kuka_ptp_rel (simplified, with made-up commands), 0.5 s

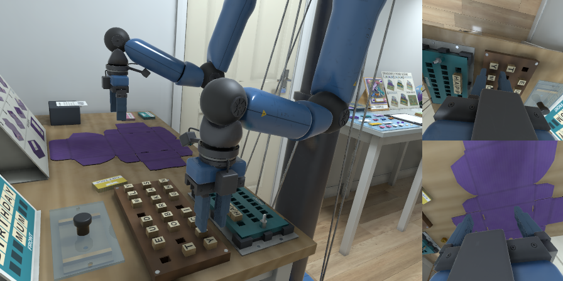R joints 10 9 104 0 -113 -10, 476 -283 111, 0 0 -100, 0 -100 0, 94. L joints 11 -1 105 0 -105 81, 422 279 51, 0 0 -100, 100 2 0, 29. Torso joints 790. Base. Camera 663 676 369, -47 -82 -33, -88 46 9

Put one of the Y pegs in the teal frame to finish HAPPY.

R: PTP_REL {A1 -0.03, A2 0.03, A3 -0.05, A4 -0.01, A5 0.01, A6 0.03}
L: PTP_REL {A1 0.21, A2 -0.02, A3 -2.94, A4 0.01, A5 2.95, A6 -0.21}
